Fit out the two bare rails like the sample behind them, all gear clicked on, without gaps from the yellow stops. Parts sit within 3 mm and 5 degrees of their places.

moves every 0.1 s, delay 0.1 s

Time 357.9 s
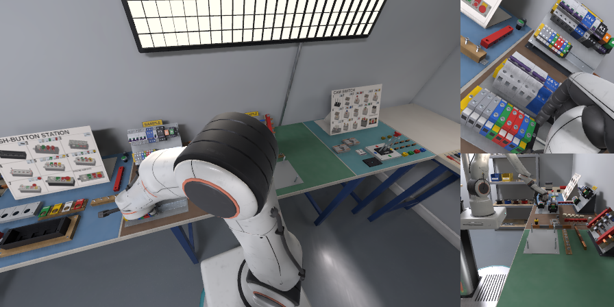C544 R416672341497600499474501596024t521534677i521597678m509564589r486561580l468559572e500535283 E481545

R502513500t504542486i505460485
R501515500
hold
R503514500
hold
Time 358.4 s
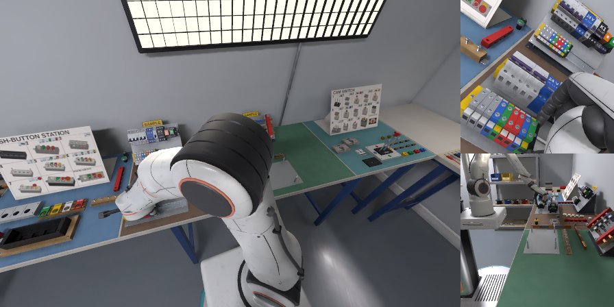C544 R415673341496600499474500596024t520534676i521596677m509564589r486561580l468559572e499536283 E481545

hold
R503508500
R504502500
R504499500
R504496500
R504496500
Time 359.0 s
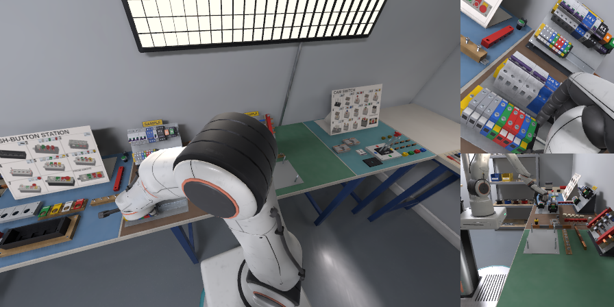C544 R416672341497600499473500596025t521534677i521596677m509564589r486561580l468559572e500535283 E481545

hold
hold
R502498500
R501499500
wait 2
R501500500t502522495i504480495
Rt501500500i500499500
R502501500t500499500i500501500
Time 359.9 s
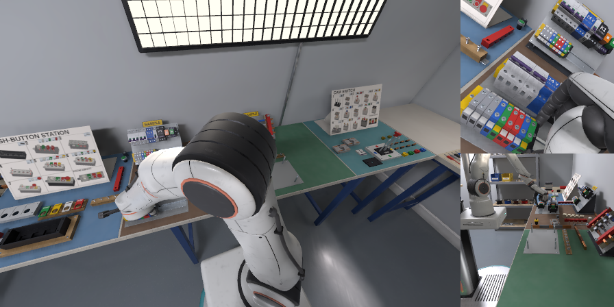C544 R416672341497600499473500596025t521533677i521596677m509564589r486561580l468559572e500535283 E481545

Rt500499500i499501500
R501500500t500499500i500502500
R501498501t500498500i500502500
R501494501t500492499i500509500m500499506r500497504l501498504
R501486500t501486499i501514500m500498510r500496505
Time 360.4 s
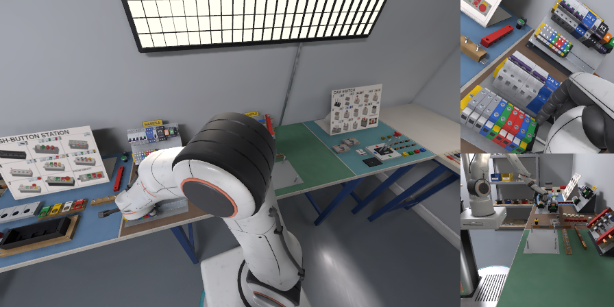C544 R416672341498600499474501596031t521530677i521600678m509563589r486561580l468559572e500535283 E481545

R501472500t501490499i501511500m500498511r500497510l501497508
R503459500t501496500m500500509l500499505
R511450502i500501500m500500506r500500506l501499503
R521446505500500499500r500500503l501500502
R532448508500500498500r500500503l501500502
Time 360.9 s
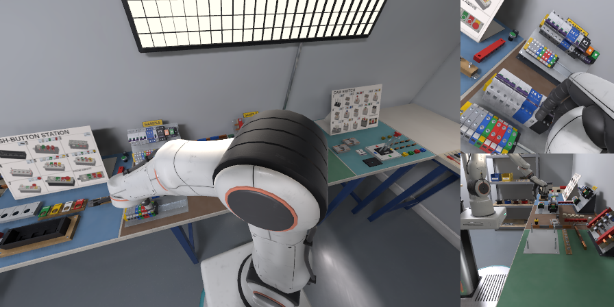C544 R419653342497600499474500597046t522519676i522612678m509562604r486557591l469556580e512532278 E481545

R540456510500500498500m499500501r500500503l501500502
R538466509501500498500l500500503
R530477507
R518487505l500500502
hold
